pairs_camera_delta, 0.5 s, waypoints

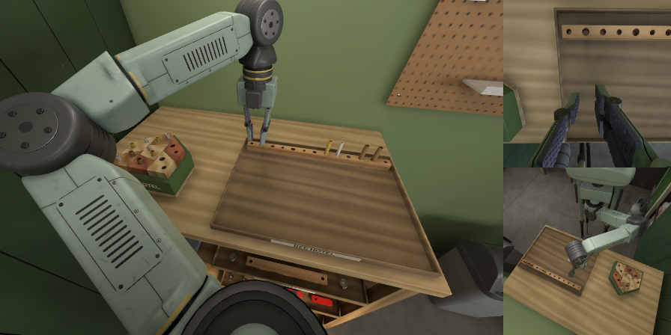R 14 -89 517, 1 71 70, 97 15 -17, 24. Base. Head 2 45. Camera 451, 0 -71 -70

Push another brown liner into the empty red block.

position x=+202 y=-12 z=+11 rotation rx=-0.1 ry=-0.1 rz=+0.1
